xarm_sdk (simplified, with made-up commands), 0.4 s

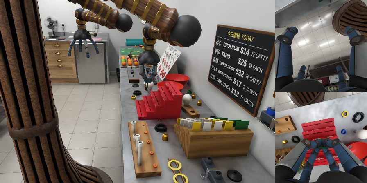R 524 -79 208, 0 0 -100, 98 18 0, 4, tips 0 -11 179, 12 0 178, -1 13 178, -13 1 178. L 299 504 278, 0 0 -100, 0 -100 0, 195, tips 0 110 179, 110 0 179, 0 -110 179, -110 0 179. Base. Camera -86 -1006 602, 46 79 -39, 87 -50 2
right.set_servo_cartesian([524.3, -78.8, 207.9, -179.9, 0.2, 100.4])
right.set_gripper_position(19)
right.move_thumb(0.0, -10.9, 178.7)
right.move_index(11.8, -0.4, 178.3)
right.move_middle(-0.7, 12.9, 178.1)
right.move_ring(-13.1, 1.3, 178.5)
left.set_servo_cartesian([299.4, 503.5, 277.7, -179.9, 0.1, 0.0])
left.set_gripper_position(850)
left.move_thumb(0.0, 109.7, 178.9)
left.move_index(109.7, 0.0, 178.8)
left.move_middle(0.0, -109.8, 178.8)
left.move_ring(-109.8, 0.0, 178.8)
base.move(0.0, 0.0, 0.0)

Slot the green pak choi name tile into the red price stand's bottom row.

right.set_servo_cartesian([501.4, -20.8, 142.0, -180.1, -0.1, 110.7])
right.set_gripper_position(0)
right.move_thumb(1.0, 2.0, 170.8)
right.move_index(-3.4, 0.6, 169.1)
right.move_middle(2.5, -4.0, 168.1)
right.move_ring(4.9, -3.6, 167.5)
left.set_servo_cartesian([299.4, 504.6, 277.2, -180.0, 0.1, 0.0])
